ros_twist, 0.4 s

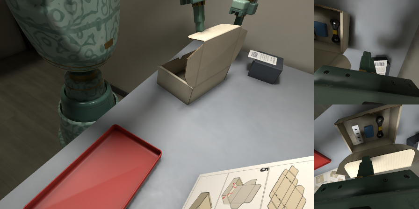R 472 21 1042, 34 -13 -93, 43 90 2, 0. L 594 235 980, 6 -3 -100, 43 90 0, 0. Base. Camera 531 -589 1263, -18 70 -69, 93 35 10

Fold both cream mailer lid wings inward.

right_twist: {linear: {x: 0.044, y: -0.028, z: -0.119}, angular: {x: -0.04, y: 0.02, z: -0.02}}
right_gripper: {position: 0.000}
left_twist: {linear: {x: 0.000, y: 0.000, z: 0.000}, angular: {x: 0.00, y: 0.00, z: 0.00}}
left_gripper: {position: 0.000}
cmd_vel: {linear: {x: 0.000, y: 0.000}, angular: {z: 0.000}}
